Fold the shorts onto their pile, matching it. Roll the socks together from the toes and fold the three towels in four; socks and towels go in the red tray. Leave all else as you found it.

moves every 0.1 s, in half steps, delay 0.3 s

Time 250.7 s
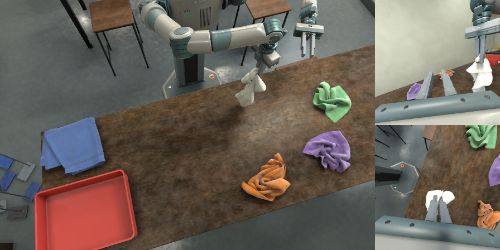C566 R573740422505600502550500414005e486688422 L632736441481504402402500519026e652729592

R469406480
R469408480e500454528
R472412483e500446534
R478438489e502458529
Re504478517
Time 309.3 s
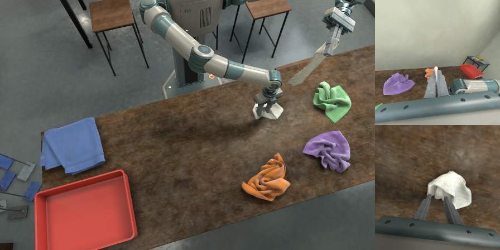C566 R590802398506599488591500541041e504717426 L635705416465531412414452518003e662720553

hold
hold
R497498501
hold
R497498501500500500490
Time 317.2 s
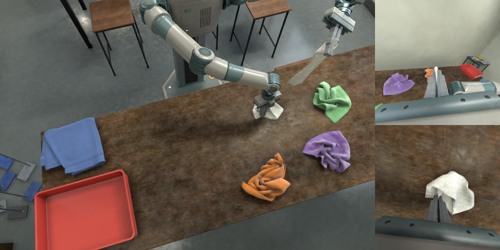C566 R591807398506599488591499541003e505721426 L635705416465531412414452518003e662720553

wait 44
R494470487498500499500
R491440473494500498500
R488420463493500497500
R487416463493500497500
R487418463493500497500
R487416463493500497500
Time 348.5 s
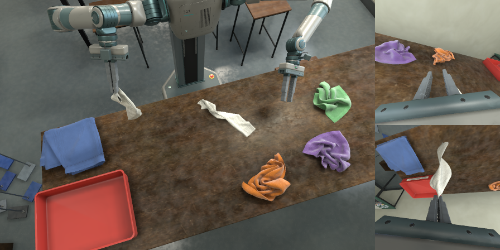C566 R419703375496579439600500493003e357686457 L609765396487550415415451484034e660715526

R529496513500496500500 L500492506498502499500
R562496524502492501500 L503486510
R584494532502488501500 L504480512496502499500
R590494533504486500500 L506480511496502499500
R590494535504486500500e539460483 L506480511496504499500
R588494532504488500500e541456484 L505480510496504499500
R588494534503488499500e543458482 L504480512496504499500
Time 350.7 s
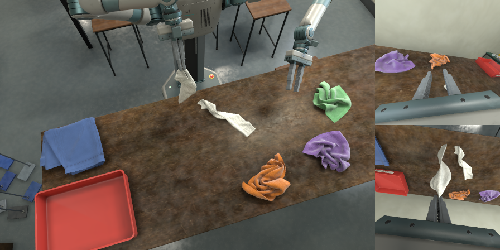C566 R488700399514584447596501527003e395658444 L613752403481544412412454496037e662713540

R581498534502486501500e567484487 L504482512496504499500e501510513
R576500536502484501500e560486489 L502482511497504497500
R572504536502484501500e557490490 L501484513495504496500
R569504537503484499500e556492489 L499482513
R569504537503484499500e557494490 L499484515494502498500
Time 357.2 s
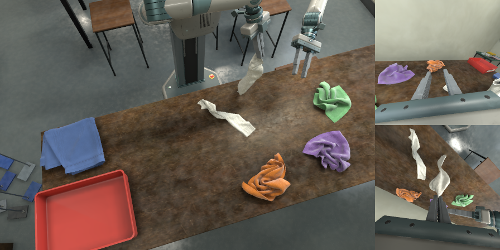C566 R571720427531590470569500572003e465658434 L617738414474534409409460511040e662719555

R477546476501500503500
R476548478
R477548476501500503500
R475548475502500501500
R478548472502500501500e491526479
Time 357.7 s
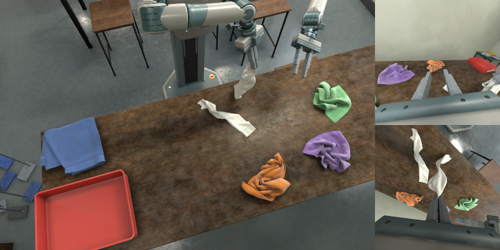C566 R566731421531591471569500572003e461663428 L617738414474534409409460511040e662719555

R481550471502502501500
R486548471501502503500
R486550471501502503500
R487550472502502501500
R486550469502502501500
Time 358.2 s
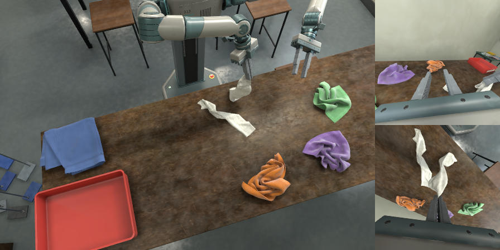C566 R562743415529591472569500572003e458669424 L617737414474534409409460511040e662719556

R486550471502502501500
R486550471
R486550471499502502500
R488550470501504503500e506530485
R497550469e511532487
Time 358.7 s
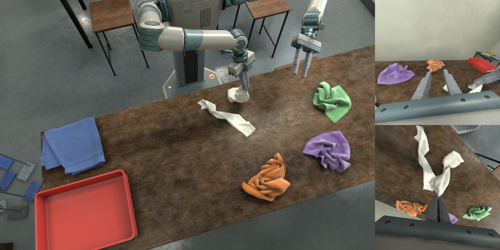C566 R560755407528592473571500571003e457676419 L617738414474534409409460511040e662719556

R504552467502504501500e520536486
R510554468
R514552465502504501500
R513554466
R513552466502504501500
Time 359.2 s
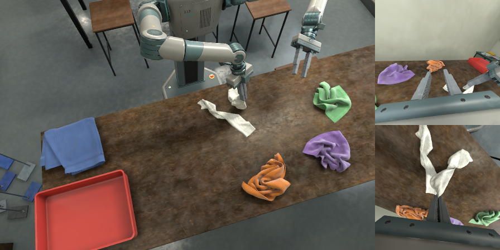C566 R558765401526593473572500569003e458683415 L617738414474534409409460511040e662720556

R513552466
R513552466499504502500
R513552466
R515552467500504500500
R519552467502502501500
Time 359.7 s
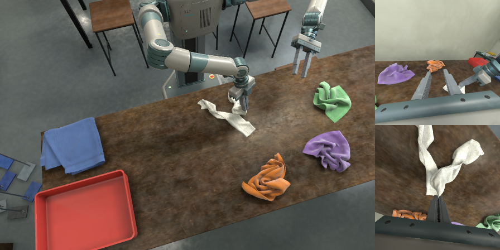C566 R562779392524594475574499567003e464693412 L617738414474534409409460511040e662719556

R522554466
R526554467501500503500
R527552468501500503500
R527552468502500501500
R525548469502500501500
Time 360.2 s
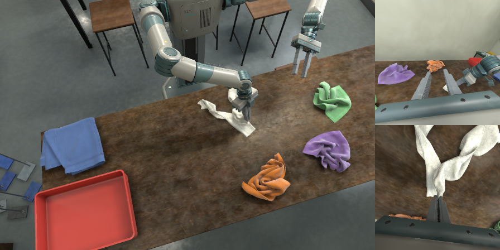C566 R567792384522594475575500566003e470704411 L617738414474534409409460511040e662719556

R517532479
hold
hold
hold
hold
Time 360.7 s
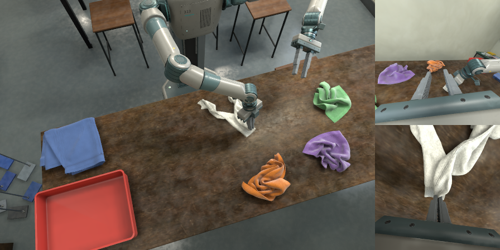C566 R573803377520595477575500566003e479715412 L617738414474534409409460511040e662719556

R497498501500500500500
hold
R496504499502500501500
R492514493505500504500
R491516490505500504517
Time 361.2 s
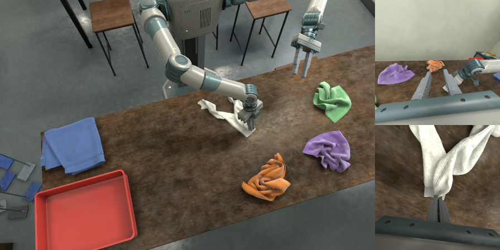C566 R573804377521595477575500566003e479715412 L617737414474534409409460511040e662719556

hold
R497502497
R497498501500500500500
hold
hold
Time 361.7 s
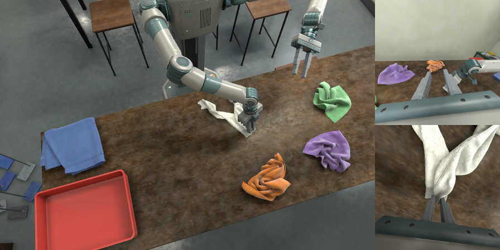C566 R572806375518596479575500566020e481718412 L617738414474534409409460511040e662719556

R497494501500500500528
R498488499
R496474499500506500503
R493460502502514501500
R492450503503522503504e519470512
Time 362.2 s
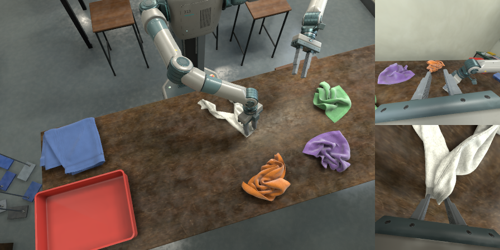C566 R572806375518596479575500566048e481718412 L617738414474534409409460511040e662719556

R492446503505526504500e522468515
R492454503506530502500
R490470505506536500500
R490482509507538498500
R488490508507540498500
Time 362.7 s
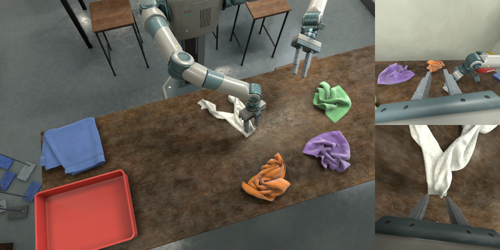C566 R572797375514597479583500555055e482713414 L617738414474534409409460511040e662719556

R489490506507540498500
R490490509509540499500
R490490509509540499500
R490490509507540498500
R490490509507540498500
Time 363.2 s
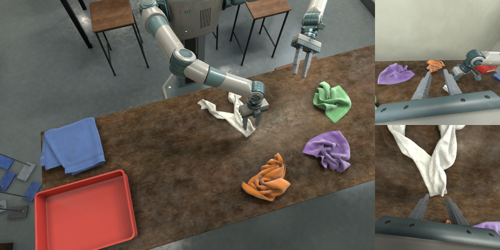C566 R570794376508598481596497527055e484710415 L617738414474534409409460511040e662719556

R490490509507538498500
R490490509507538498503
R490490509507540498500
R490490509507540498500
R490490509509540499500
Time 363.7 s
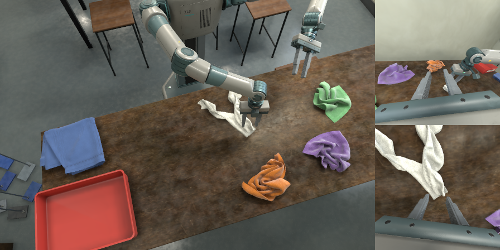C566 R568792378504599486600495496055e486709416 L617738414474534409409460511040e662719556

R492490510509540499500
R492492510509540499500
R490492509507540498500
R490490509507540498500e509496505
R490490509507540498500
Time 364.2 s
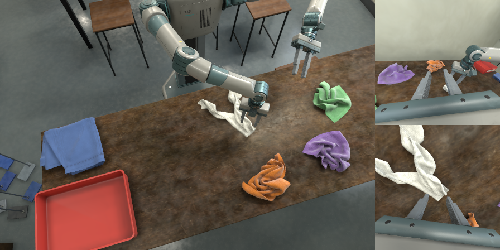C566 R567790379501600491594496465058e487708417 L617738414474534409409460511040e662719556

R492490510507540498500
R492490510507538498500
R492490510507538498500
R493490508506532500500
R493494506
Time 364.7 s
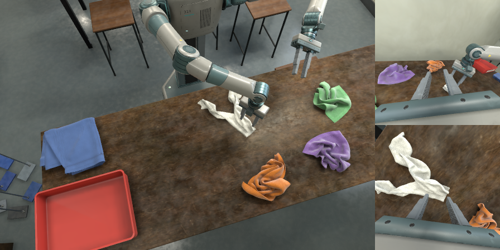C566 R566789381500600497578498437058e488707417 L617737414474534409409460511040e662719556

hold
hold
hold
hold
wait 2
R496496500
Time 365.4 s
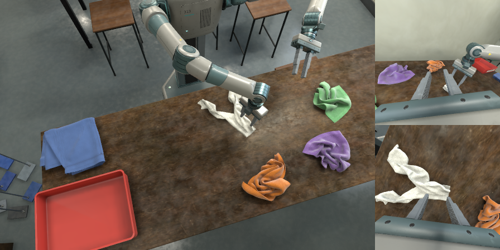C566 R565788382500600500566500425058e488707417 L617738414474534409409460511040e662719556

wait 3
R499518502500506500500
R499538502500512500500
R501552503500514500500
R502554501501514498497
R502552501499514497497
R502552501498514499500
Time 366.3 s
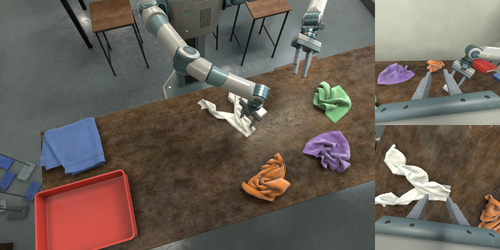C566 R565792382499600500563501422058e488708417 L617737414474534409409460511040e662719556

R501542503498510499500
R499532502
R497526501
R497524501
R497524501
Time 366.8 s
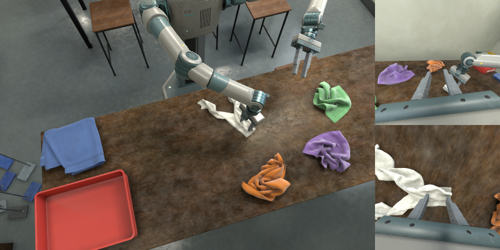C566 R566803381500600500555500416055e490715417 L617738414474534409409460511040e662719556

R497522503
R497516503
R497506501500500500500
hold
hold
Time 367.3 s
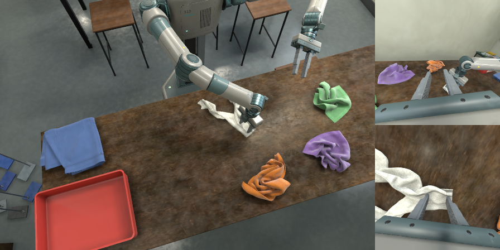C566 R566809381500600500555500416055e490719417 L617737414474534409409460511040e662719556

hold
R497504503500500500490
hold
R497502503500500500497
hold
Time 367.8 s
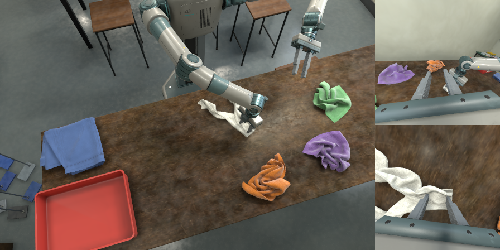C566 R566809381500600500555500416051e491720417 L617737414474534409409460511040e662719556

R495502502500500500490
hold
hold
hold
R497502501500500500490
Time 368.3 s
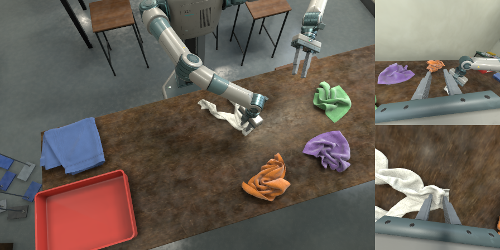C566 R566809381500600500555500416033e491720417 L617738414474534409409460511040e662719555

hold
R497502501500500500497
hold
R497502503500500500490
hold
R497500503500500500494
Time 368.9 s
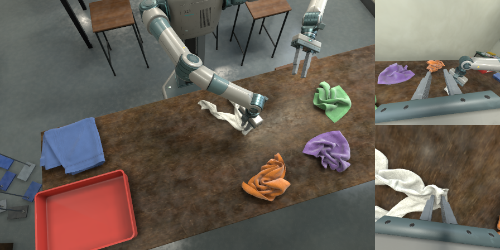C566 R566809381500600500555500416021e491720417 L617737414474534409409460511040e662719556

R497500503500500500494
hold
hold
hold
hold
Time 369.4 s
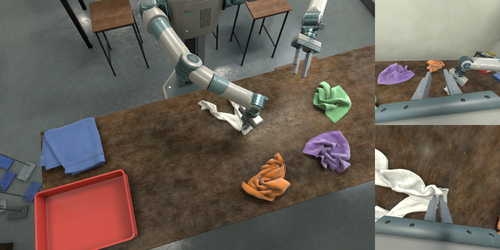C566 R566809381500600500554500416008e491720417 L617738414474534409409460511040e662719556

hold
R493470508499500497500
R488438515497500497500
R485414518e474434496
R484408520497498497500e474430501
R486410518497500497500
R486410518496500494500
R486412518
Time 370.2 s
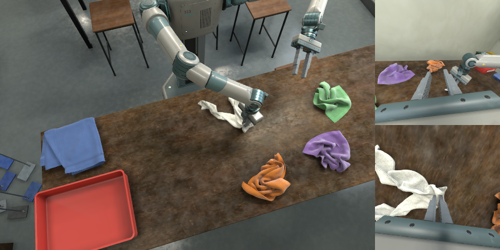C566 R565801383501600498554498416008e486712416 L617738414474534409409460511040e662719556

R485410518498500495500
R486412518496502494500
R488414519495506492500
R488416519495508490500
R489416517496508488500
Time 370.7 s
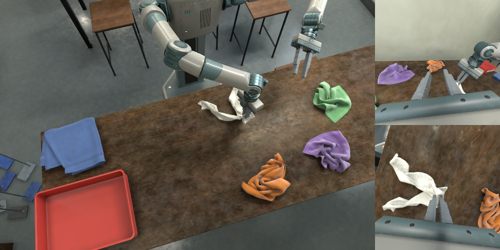C566 R562781387505600496554494416008e479697416 L617737414474534409409460511040e662720556

R489416517496508488500e465448512
R489416517496508488500e466448515
R489416517496508488500
R488416519496506488500
R489416517494508489500
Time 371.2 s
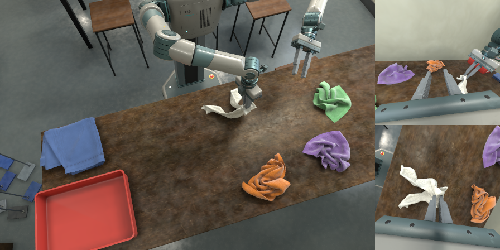C566 R560762390513599491549486414008e469684418 L617738414474534409409460511040e662720556

R489414517494508489500
R489416517495508490500
R489416517496508488500
R489416517496508488500e472458523
R489414517494508487500
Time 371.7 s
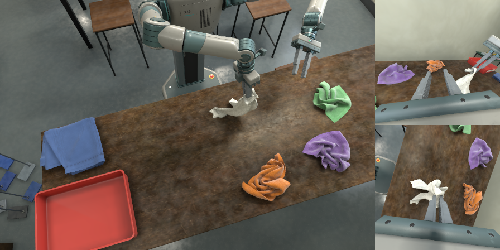C566 R558743394521597486542478412008e461672422 L617738414474534409409460511040e662719556

R489414517496508488500
R489418517496510488500
R493432508501518485500
R497448501506526483500
R501460496512532481500
